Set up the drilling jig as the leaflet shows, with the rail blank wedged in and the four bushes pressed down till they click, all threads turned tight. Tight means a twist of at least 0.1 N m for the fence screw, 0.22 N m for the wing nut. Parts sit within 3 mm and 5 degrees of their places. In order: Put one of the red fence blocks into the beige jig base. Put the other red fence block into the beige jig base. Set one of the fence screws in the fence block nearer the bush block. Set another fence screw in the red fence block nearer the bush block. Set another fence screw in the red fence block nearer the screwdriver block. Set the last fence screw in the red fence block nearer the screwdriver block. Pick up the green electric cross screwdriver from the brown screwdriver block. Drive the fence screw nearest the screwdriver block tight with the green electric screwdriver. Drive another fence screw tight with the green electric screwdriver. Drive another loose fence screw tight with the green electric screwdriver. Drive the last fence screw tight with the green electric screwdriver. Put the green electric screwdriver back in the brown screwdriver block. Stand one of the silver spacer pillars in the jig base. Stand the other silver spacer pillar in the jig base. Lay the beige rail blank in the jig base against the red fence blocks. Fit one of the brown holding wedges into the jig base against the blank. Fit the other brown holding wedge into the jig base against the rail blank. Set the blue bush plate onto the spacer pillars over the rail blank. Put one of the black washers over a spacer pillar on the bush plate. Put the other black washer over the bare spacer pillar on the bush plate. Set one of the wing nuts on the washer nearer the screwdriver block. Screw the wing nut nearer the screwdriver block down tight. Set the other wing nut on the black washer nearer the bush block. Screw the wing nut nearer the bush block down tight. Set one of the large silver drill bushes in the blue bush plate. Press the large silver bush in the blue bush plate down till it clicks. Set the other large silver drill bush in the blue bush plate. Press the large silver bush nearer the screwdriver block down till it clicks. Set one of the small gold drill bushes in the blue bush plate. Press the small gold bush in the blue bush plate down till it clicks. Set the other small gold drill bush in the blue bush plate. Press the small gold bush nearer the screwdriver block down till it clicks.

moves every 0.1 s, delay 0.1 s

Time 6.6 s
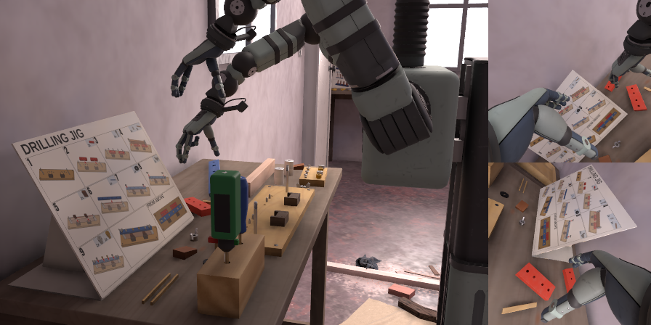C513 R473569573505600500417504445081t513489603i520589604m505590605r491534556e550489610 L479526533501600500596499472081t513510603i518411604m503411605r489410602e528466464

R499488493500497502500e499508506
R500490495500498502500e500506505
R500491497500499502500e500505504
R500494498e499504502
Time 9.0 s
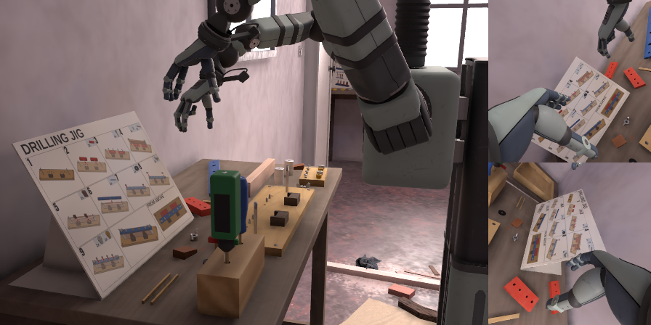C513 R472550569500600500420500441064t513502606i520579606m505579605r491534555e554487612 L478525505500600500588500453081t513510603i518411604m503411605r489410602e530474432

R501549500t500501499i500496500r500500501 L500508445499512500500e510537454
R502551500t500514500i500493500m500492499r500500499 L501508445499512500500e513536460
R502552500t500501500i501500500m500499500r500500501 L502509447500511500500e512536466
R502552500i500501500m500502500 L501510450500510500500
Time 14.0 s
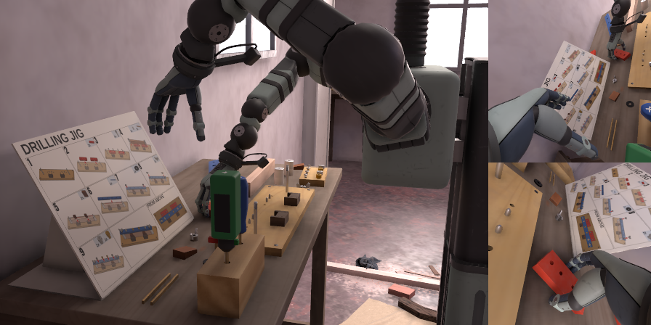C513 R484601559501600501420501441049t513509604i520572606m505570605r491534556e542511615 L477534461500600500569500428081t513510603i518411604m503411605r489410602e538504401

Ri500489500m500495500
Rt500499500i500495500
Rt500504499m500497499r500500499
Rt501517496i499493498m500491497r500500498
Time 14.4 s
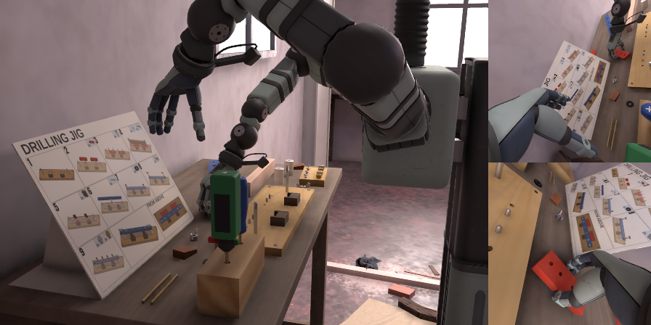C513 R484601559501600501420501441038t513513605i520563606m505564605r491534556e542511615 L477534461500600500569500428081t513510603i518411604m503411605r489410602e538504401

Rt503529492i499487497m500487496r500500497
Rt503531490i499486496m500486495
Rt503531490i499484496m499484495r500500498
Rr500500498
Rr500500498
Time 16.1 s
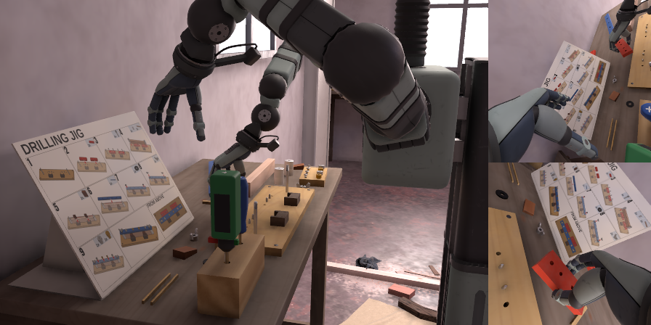C513 R493586550500600501402501482034t513516604i520563605m506563605r491536547e540495603 L477534461500600500569500428081t513510603i518411604m503411605r489410602e538504401

R522504480499519500500e484494450
R521506481499519501500t502526492i499487497m500487496e486499448
R519509483500517501500
R516511487500515500500
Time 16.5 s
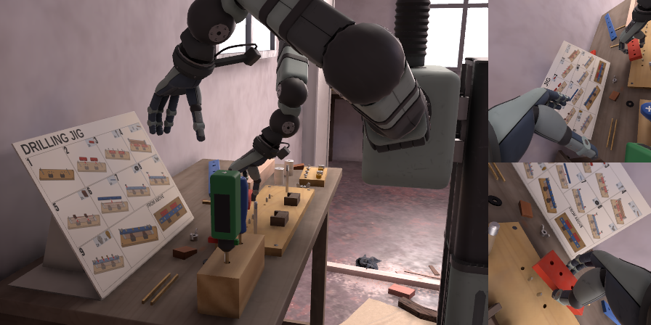C513 R502588541500600501400500510034t513516604i520563605m505563605r491536547e533491581 L477534461500600500569500428081t513510603i518411604m503411605r489410602e538504401

R511511491499511500500
R506510496500507500500
R503506500500503500500
hold
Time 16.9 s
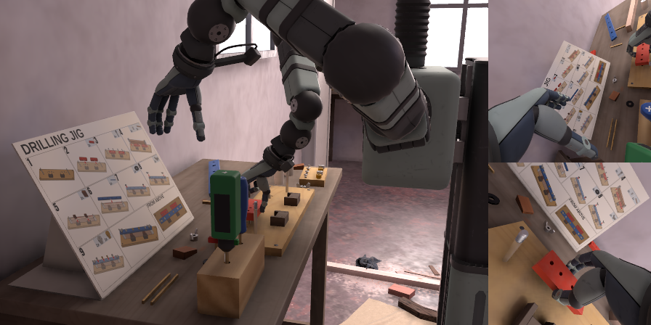C513 R506592536500600501403499526034t513516604i520563605m506563605r491536547e530494566 L477534461500600500569500428081t513510603i518411604m503411605r489410602e538504401

hold
hold
hold
R500499499501501499500
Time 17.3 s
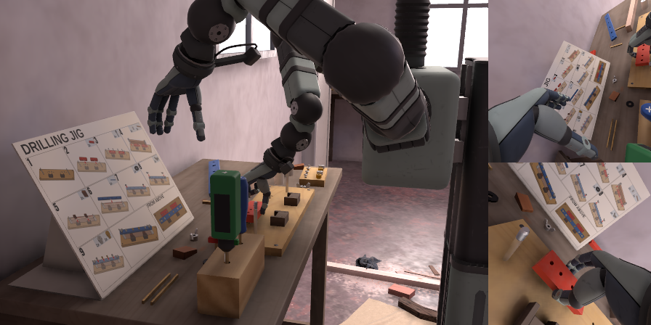C513 R506593536500600501404500527034t513516604i520563605m506563605r491536547e530494566 L477534461500600500569500428081t513510603i518411604m503411605r489410602e538504401

R499500499502501498500
R499501499
R500502500501500500500
R501504500
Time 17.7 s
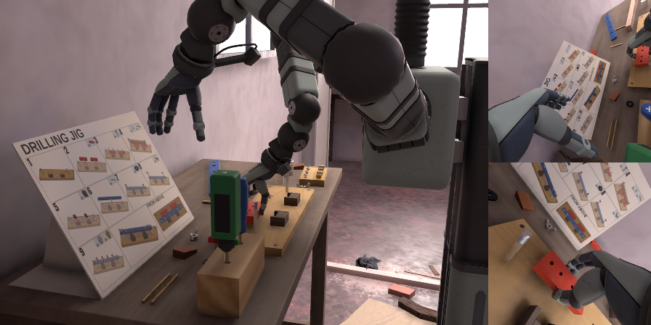C513 R506594536502600503404501528034t513516604i520563605m506563605r491536547e530494565 L477534461500600500569500428081t513510603i518411604m503411605r489410602e538504401

R501504500
R501504501
R501504501
R501504500
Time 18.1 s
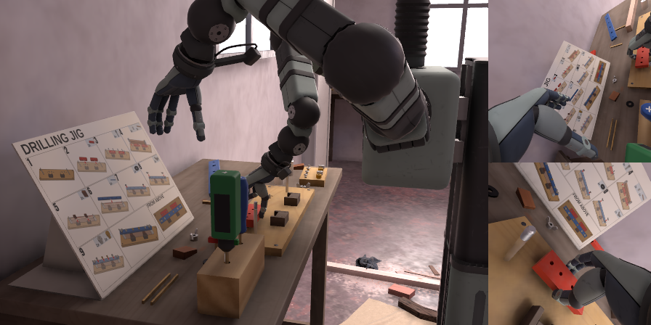C513 R506596536502600503404501527034t513516604i520563605m506563605r491536547e529496564 L477534461500600500569500428081t513510603i518411604m503411605r489410602e538504401

R501504500
R501503501
hold
hold
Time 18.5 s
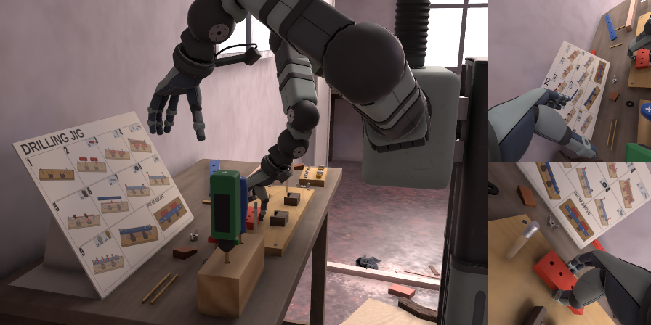C513 R506597536501600503404501528034t513516604i520563605m506563605r491536547e529497563 L477534461500600500569500428081t513510603i518411604m503411605r489410602e538504401

hold
Rt501514497i499493499m499493498
Rt500501500i500500501m500499500
Rt500499500i500501500m500501500
hold
Ri500501499m500501500
R502500500t500499500i500501500m500501500
Rt500496500i500505500m500505500
Rt500491500i500508500m500509500r500499504
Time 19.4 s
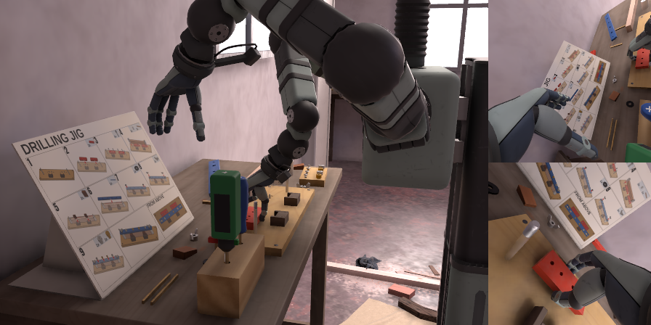C513 R506597536502600503404501528039t513513604i520565605m506565605r491536547e529497563 L477534461500600500569500428081t513510603i518411604m503411605r489410602e538504401

Rt500494500i500506500m500507500
Rt500497500i500503500m500503500r500500505
Rm500499500r500499505
Rt500501500
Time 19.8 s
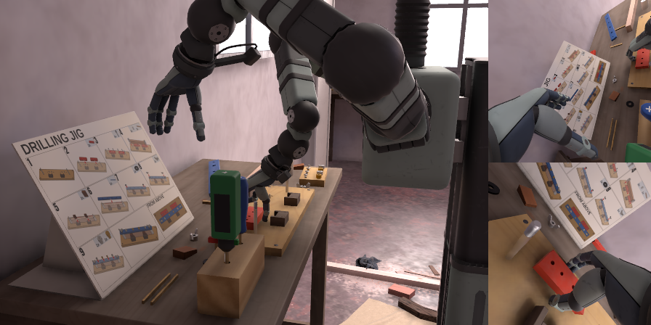C513 R506597535502600503404501528053t513507604i520572605m506572605r491535551e529497563 L477534461500600500569500428081t513510603i518411604m503411605r489410602e538504401

Rr500499503
hold
R501496501
R501489501
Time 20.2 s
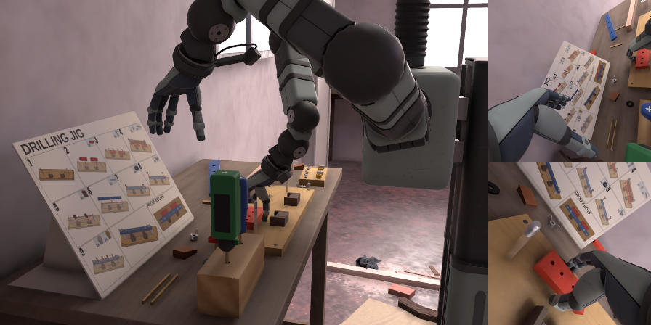C513 R506597535502600503404501528051t513507604i520572605m506571605r491534555e529497563 L477534461500600500569500428081t513510603i518411604m503411605r489410602e538504401

R501485501
R501486501
R501490501
R502495501
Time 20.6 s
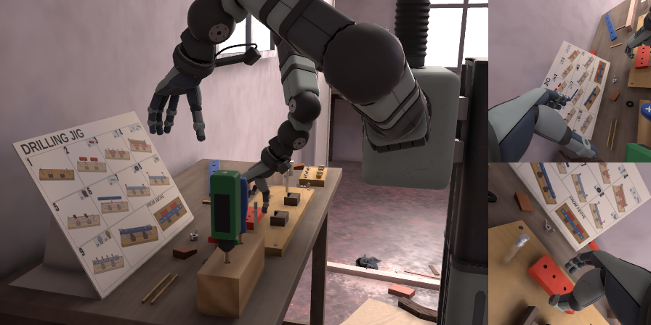C513 R506592536501600503404501528051t513507604i520572605m506571605r491534555e531493565 L477534461500600500569500428081t513510603i518411604m503411605r489410602e538504401

hold
hold
R503497513t500498500i500501500m499502500
R503493528500499500500t500495500i500505500m499505500
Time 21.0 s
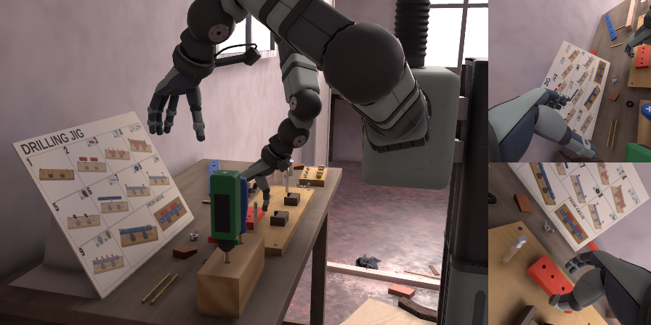C513 R506591536502600503404501527051t513507604i520572605m506571605r491534555e531492565 L477534461500600500569500428081t513510603i518411604m503411605r489410602e538504401

R493492539499497500500t500495500m500505500e506496549
R482493544499497500500m500504500e509501561
R471495545499497500500e513506560
R465496542500497500500e515510554
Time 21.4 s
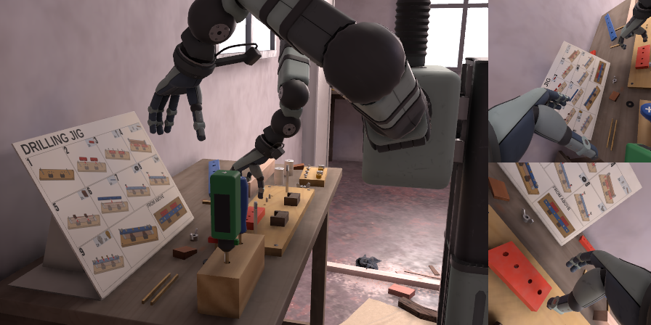C513 R501588553502600502403501524061t513503604i520576605m505576605r491534555e534491584 L477534462500600500569500428081t513510603i518411604m503411605r489410602e538504401

R461497538500497501500e513512544
R458498536500497501500e511513534
R456500534500496501500
R455502531500496501500
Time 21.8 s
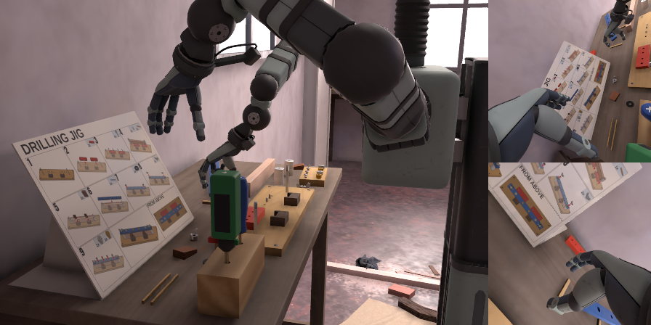C513 R483587570501600502402501520061t513502604i520576605m505577605r491534555e540495603 L477534461500600500569500428081t513510603i518411604m503411605r489410602e538504401

R453502528499497501500
R452504526499497501500
R451507521500496501500
R450509515500496501500
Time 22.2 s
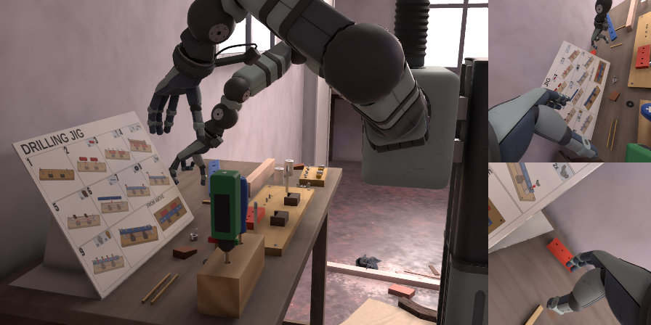C513 R462589582501600501401501515061t513502604i520576605m505577605r491534555e539502607 L477534461500600500569500428081t513510603i518411604m503411605r489410602e538504401

R454512505
R461514498500498501500
R474514493500498501500
R487511492
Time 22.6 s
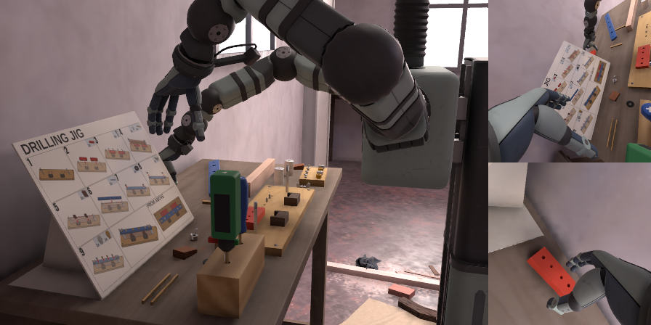C513 R443595583501600501401501510061t513502604i520576605m505577605r491534555e530513597 L477534461500600500569500428081t513510603i518411604m503411605r489410602e538504401

R496505495
R500501499
hold
hold
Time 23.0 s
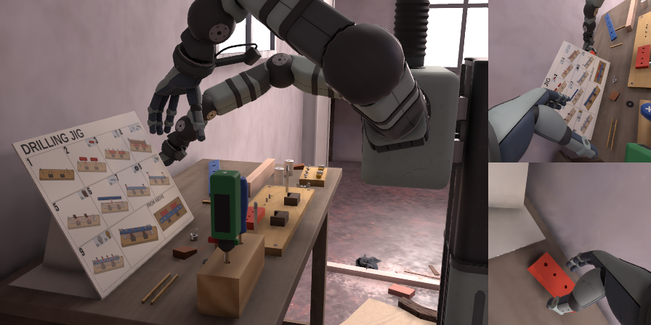C513 R441597581500600501401500510061t513502604i520576605m505577605r491534555e527517593 L477534461500600500569500428081t513510603i518411604m503411605r489410602e538504401

hold
R501503499499499500500t500504500i500496500m500497500
R500507499t500508500i500493500m500493500
R501509500t500511500i500490500m500490500
R501508500t500511500i500489500m500489500
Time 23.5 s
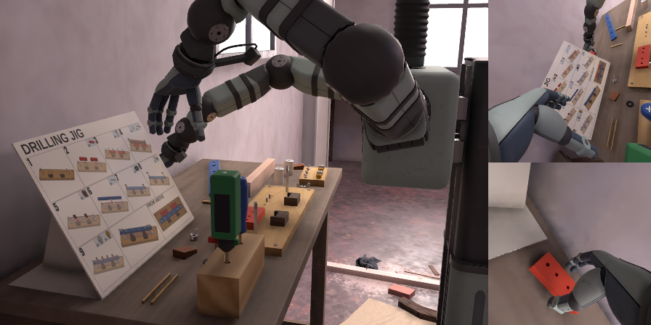C513 R440599581500600500400500509055t513506604i520573605m505574605r491534555e527518593 L477534461500600500569500428081t513510603i518411604m503411605r489410602e538504401

Rt500510500i500490500m500489500
Rt500506499i500497499m500497499
R502499501t501516497i499493499m500494498r500500498
Rt503528492i498488497m500489496
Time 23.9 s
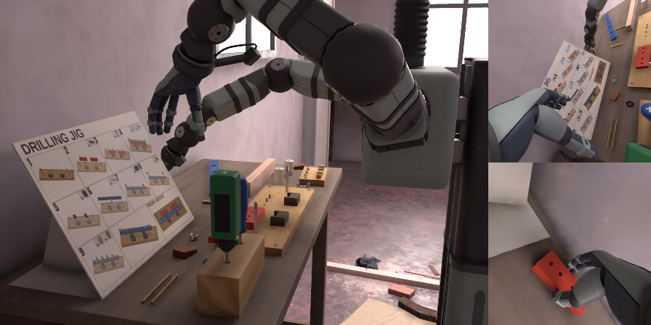C513 R440601581500600500400500509037t512514604i520564605m505564605r491534555e526520592 L477534461500600500569500428081t513510603i518411604m503411605r489410602e538504401

Rt503529491i498486497m500487496r500500498
Rt503530490i498483496m499484495r500500498
Ri499482496r500500498
Rr500500498
Rr500500498
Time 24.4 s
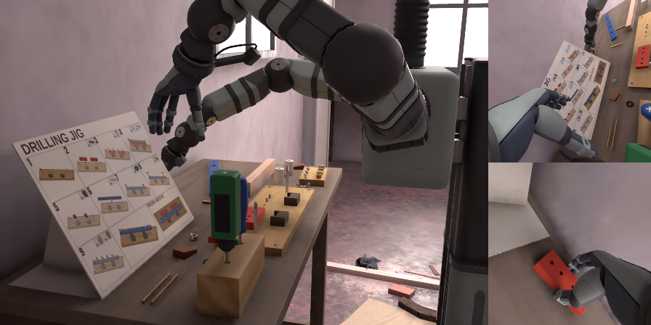C513 R440601581500600500400500509034t513517604i520563605m505563605r491534552e526520593 L477534461500600500569500428081t513510603i518411604m503411605r489410602e538504401

hold
R502498500t502528491i498485497m500486496r500500498
R502491500t502527491r500501498
R501482501t502527492m500487496r500501498
R501475501t502526492r500501498
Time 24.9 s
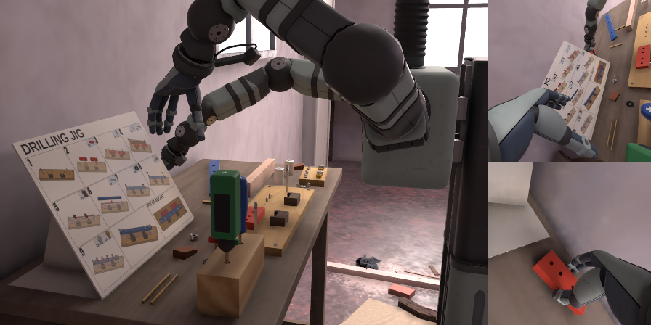C513 R441600581500600500400500509034t512517604i520563605m505563605r491534549e527519593 L477534461500600500569500428081t513510603i518411604m503411605r489410602e538504401

R502472500t502525492i499486497e503488502
R502474500
R501480501t502525493m500488496r500501499
R501488501t502524493
